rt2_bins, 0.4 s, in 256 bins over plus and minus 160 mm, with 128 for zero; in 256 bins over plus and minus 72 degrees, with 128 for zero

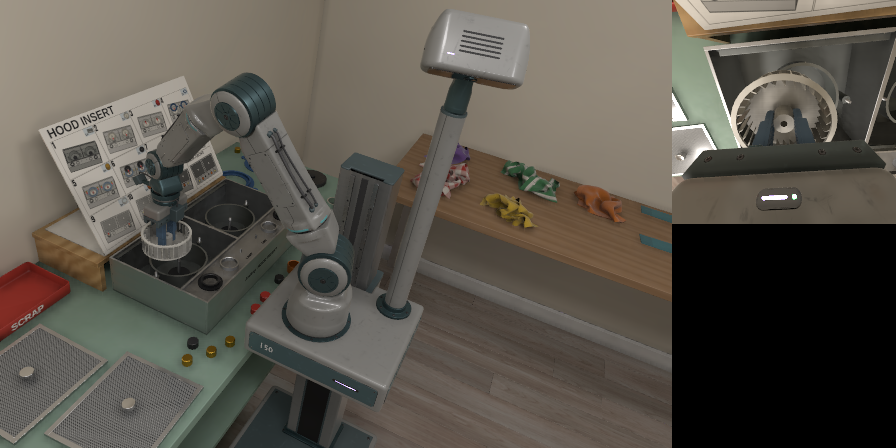R 39 -452 994, 0 0 -100, -100 -1 0, 25. Base. Camera 891 272 1834, -79 -26 -56, -40 90 16

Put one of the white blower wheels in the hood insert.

0 102 128 99 128 128 121 255 128 128 128
